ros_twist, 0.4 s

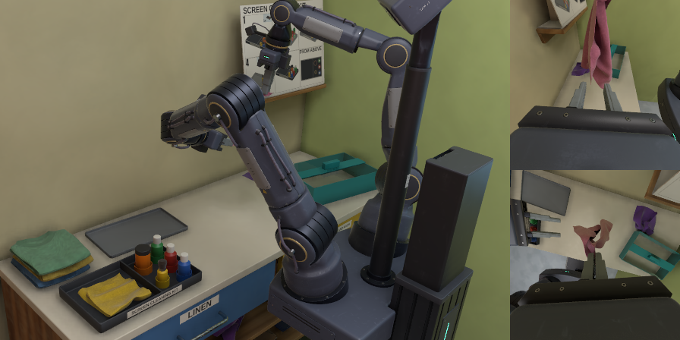R 455 -70 417, 16 6 -99, 35 -94 0, 2. L 479 62 286, 14 -91 -40, -99 -10 -11, 33. Base. Camera -549 1070 854, 61 -68 -41, -72 -69 7

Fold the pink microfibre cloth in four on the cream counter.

right_twist: {linear: {x: 0.000, y: 0.001, z: 0.000}, angular: {x: 0.00, y: 0.00, z: 0.00}}
right_gripper: {position: 0.000}
left_twist: {linear: {x: 0.013, y: 0.011, z: -0.022}, angular: {x: -0.28, y: 0.10, z: 0.00}}
left_gripper: {position: 0.033}
cmd_vel: {linear: {x: 0.000, y: 0.000}, angular: {z: 0.000}}
